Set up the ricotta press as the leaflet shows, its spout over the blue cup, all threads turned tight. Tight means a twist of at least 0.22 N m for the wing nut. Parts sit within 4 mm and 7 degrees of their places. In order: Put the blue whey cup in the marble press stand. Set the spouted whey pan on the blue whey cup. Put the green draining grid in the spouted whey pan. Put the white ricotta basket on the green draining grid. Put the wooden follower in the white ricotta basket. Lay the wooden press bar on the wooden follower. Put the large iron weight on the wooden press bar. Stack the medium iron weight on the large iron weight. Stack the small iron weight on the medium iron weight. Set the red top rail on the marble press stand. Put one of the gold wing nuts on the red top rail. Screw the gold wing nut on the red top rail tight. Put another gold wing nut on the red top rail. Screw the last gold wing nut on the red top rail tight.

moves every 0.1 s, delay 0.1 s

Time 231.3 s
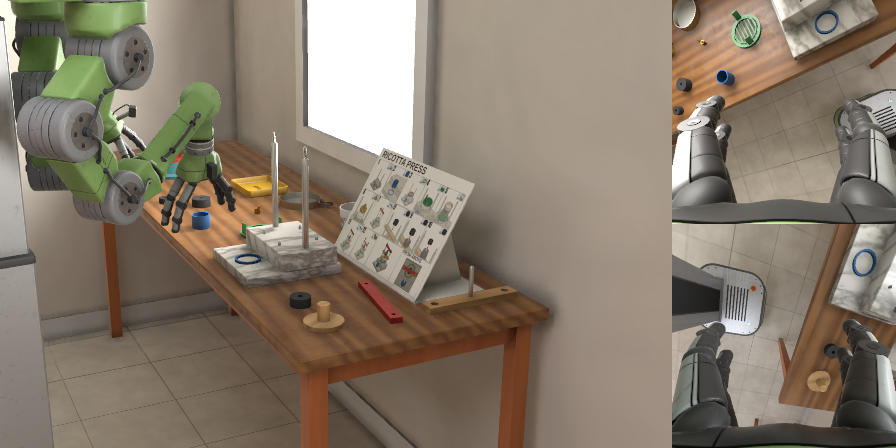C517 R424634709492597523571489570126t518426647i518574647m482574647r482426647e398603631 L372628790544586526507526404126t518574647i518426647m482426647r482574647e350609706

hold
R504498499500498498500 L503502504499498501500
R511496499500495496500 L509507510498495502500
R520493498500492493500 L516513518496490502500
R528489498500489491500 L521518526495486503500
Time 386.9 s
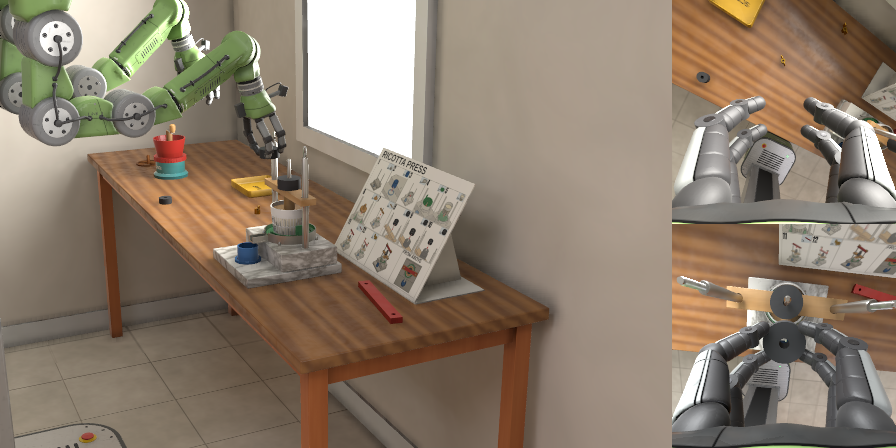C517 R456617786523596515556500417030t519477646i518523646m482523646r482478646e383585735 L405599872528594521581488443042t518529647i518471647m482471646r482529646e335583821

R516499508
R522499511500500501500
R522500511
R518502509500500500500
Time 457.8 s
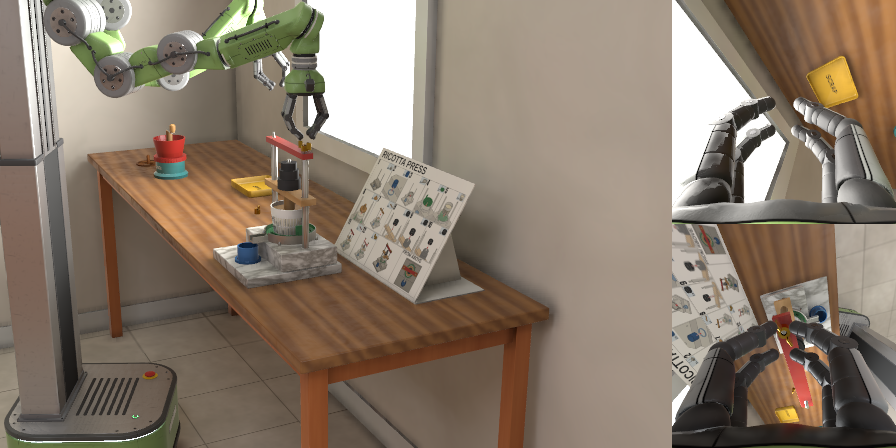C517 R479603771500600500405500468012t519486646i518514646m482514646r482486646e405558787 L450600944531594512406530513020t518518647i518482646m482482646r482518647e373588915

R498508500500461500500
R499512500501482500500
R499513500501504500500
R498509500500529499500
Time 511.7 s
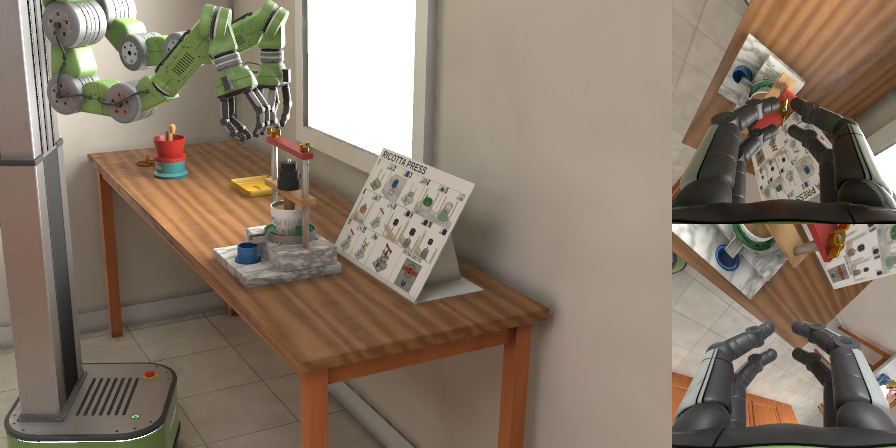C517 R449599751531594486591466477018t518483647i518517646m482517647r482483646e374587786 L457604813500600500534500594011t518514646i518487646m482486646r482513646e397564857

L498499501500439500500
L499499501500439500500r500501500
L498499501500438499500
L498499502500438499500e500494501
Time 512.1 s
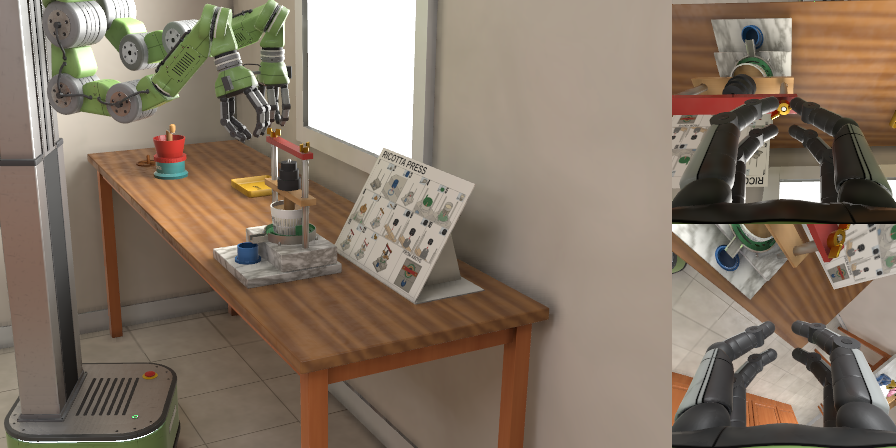C517 R449599751531594486591467477018t518483647i518517646m482517647r482483646e374587786 L457604813499600501449499586012t518514646i518486646m482486646r482514646e396558857

L498499502499438500500e501502500
L499499502499439500500e502502500
L499499502500439500500e501498500
L498499501500438500500e501498499
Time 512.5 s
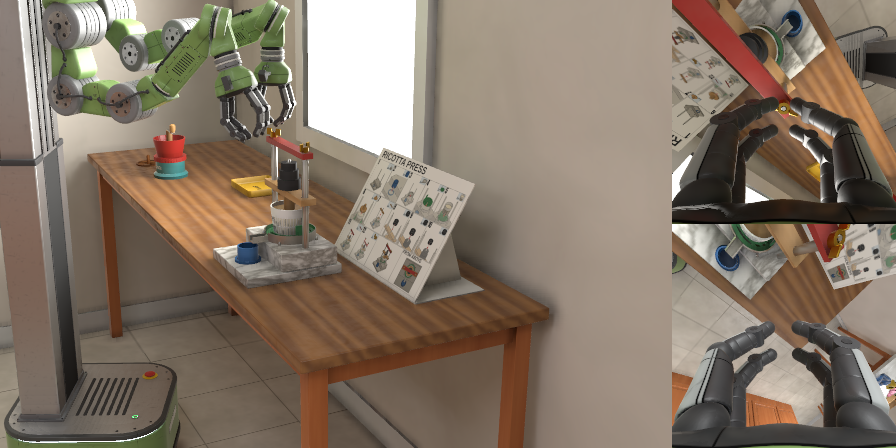C517 R449599751531594486591466477018t518483647i518517646m482517647r482483646e374587786 L457604813500600500401500515012t518514646i518486646m482486646r482514646e395556858

L498500501500438500500e501499499
L498500501500439500500e501501499
L498503501500448499500
L498507501500460499500
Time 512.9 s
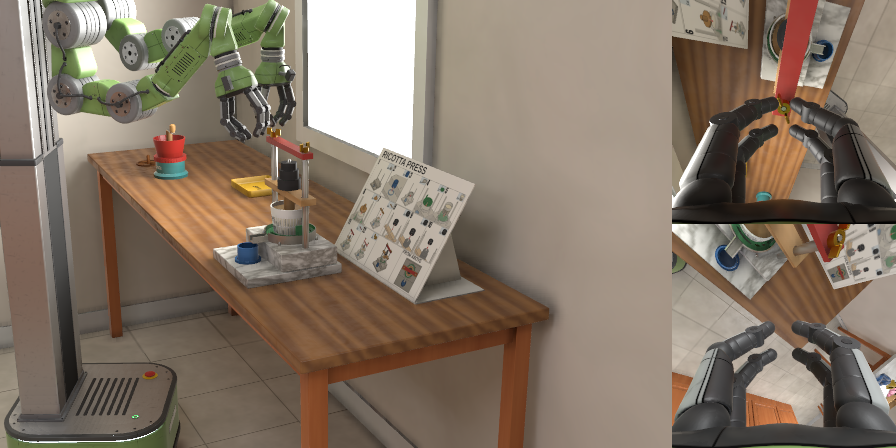C517 R449599751531594486591466477018t518483647i518517646m482517647r482483646e374587786 L457604813499600500425500434012t518514646i518486646m482486646r482514646e395556858

L498506502500477500500
L499501502
hold
hold
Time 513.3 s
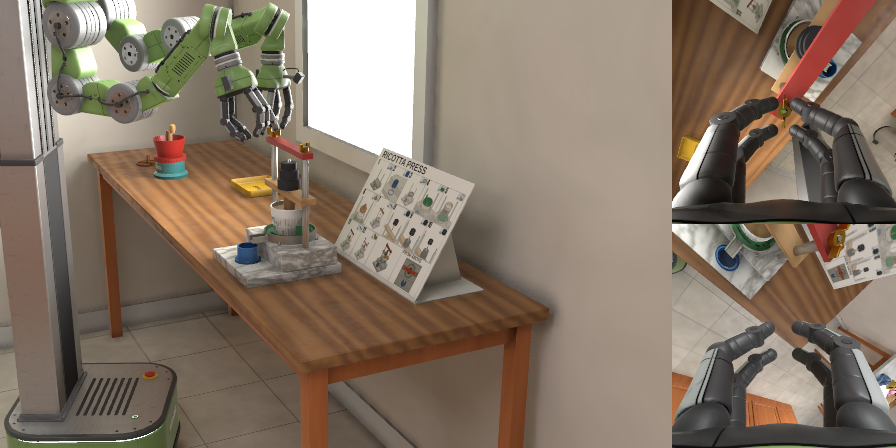C517 R449599751531594486591466477018t518483647i518517646m482517647r482483646e374587786 L457606813500600500446500416012t518514646i518486646m482486646r482514646e395555858

L498506501500505500500
L498511501500513500500
L498510501500531500500
L499504502500548500500
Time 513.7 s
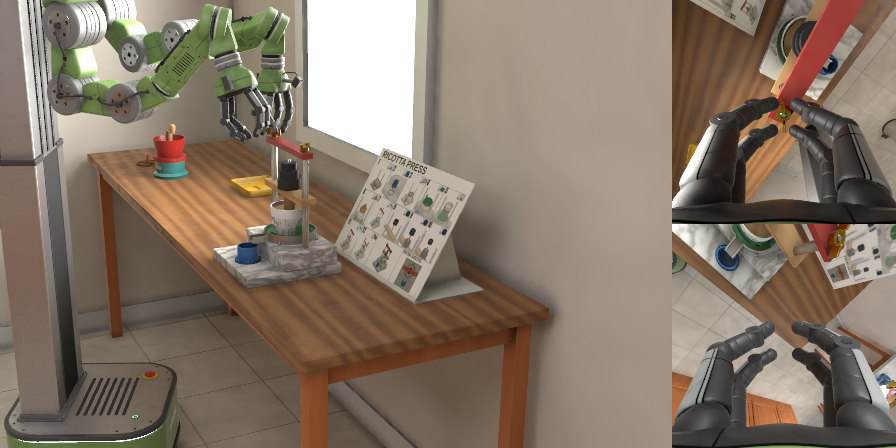C517 R449599751531594486591466477018t518483647i518517646m482517647r482483646e374587786 L457609813499600500436500423012t518514646i518486646m482486646r482514646e395557858

L498501502500557500500
L498500501499559500500i500500501
L498500501499560500500
L499499501500559500500
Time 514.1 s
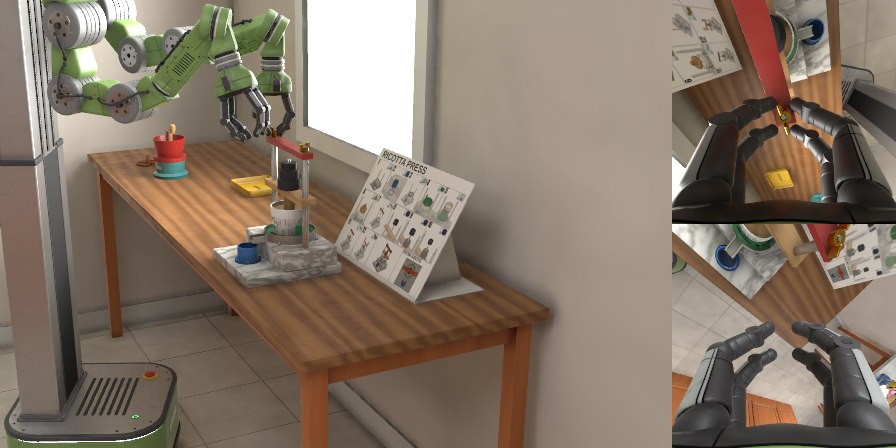C517 R449599751531594486591466477018t518483647i518517646m482517647r482483646e374587786 L457610813500600500400500493014t518514646i518484647m482486646r482515647e395562858

L498500502500559500500
L498500501500559500500i500503499r500498500
L499500501500559500500
L499499501500560500500
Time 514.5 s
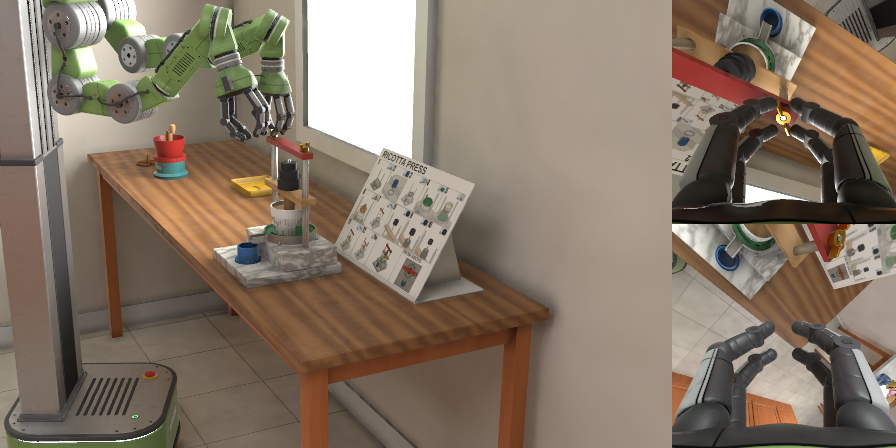C517 R449599751531594486591466477018t518483647i518517646m482517647r482483646e374587786 L457610813500600500429500571014t518514646i518484647m482486646r482516647e396565857

L498499502500560500500i500503499
L498499502500559500500r500497499
L498499501500559500500r500497499
L499499501500559500500i500504498r500497499
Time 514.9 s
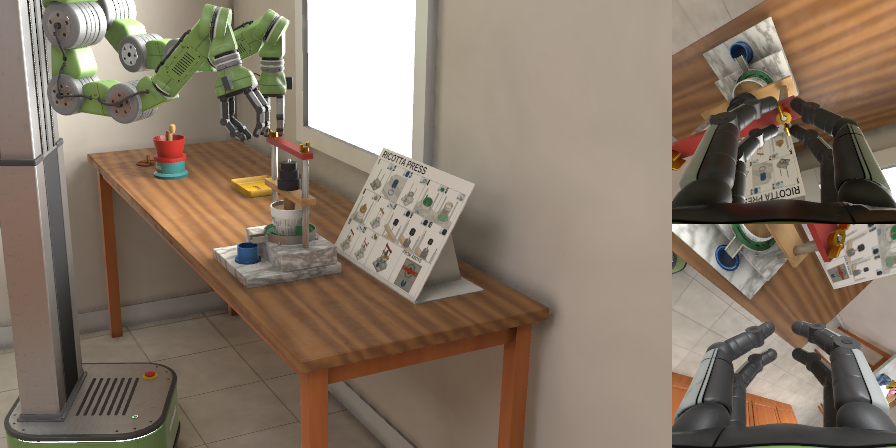C517 R449599751531594486591466477018t518483647i518517646m482517647r482483646e374587786 L457610813500600500507500600013t518514646i518484647m482486646r482515647e396569857

L498499501500559500500
L498498502500554500500i500503499e501500500
L498492502500527500500
L498486502500495500500
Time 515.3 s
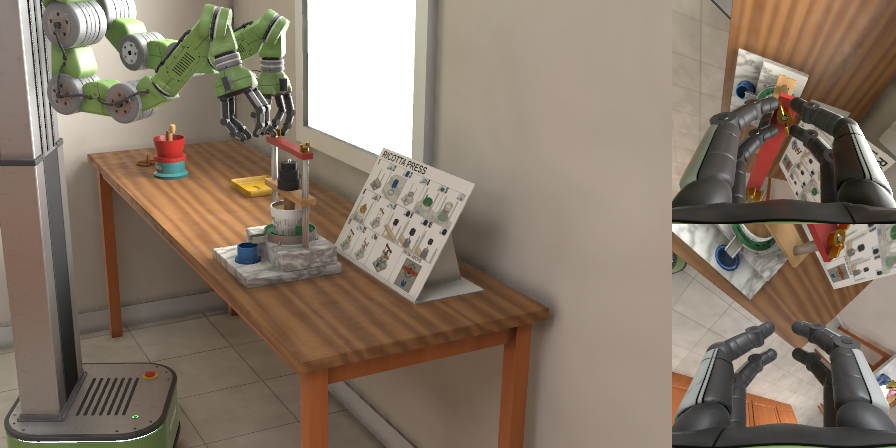C517 R449599751531594485592467478018t518483647i518517646m482517647r482483646e374587786 L457610813500600500575500566012t518514646i518486646m482486646r482514647e397570856

L498484502500468500500
L498486501500452500500i500501500r500499500
L499492501500443500500i500499500r500501500
L499497501500440500500i500498500
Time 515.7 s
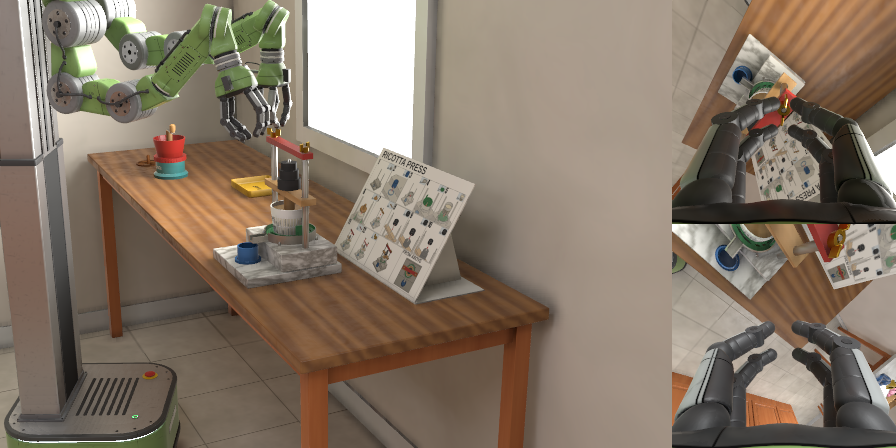C517 R449599751531594485591466478018t518483647i518517646m482517647r482483646e374587786 L457604813500600500535500594010t518514646i518488646m482486646r482513646e397564857

L499499502500438500500
L498499502500438499500r500501500
L498499502500438499500e499490501
L498499501500438500500e501495500
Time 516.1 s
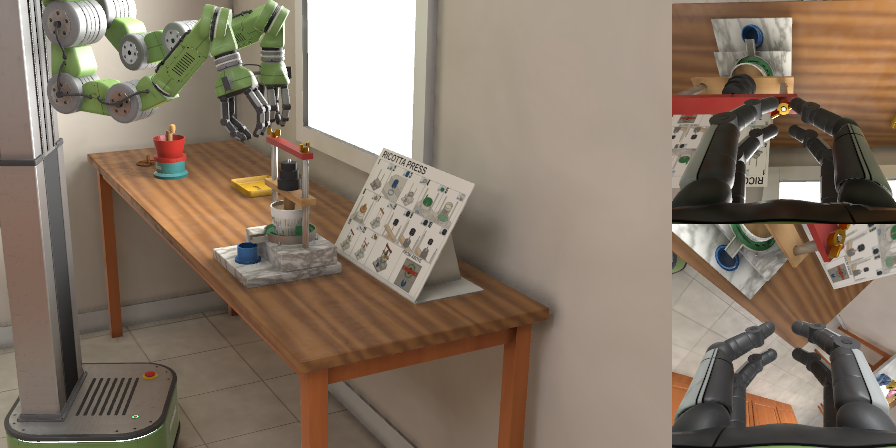C517 R449599751531594486592467477018t518483647i518517646m482517647r482483646e374587786 L457604813500600501449499586012t518514646i518486646m482486646r482514646e395558857

L499498501499438500500e503499500
L499499501500439500500e502500500
L498499502500439500500e500500500
L498499502500438500500e501501500
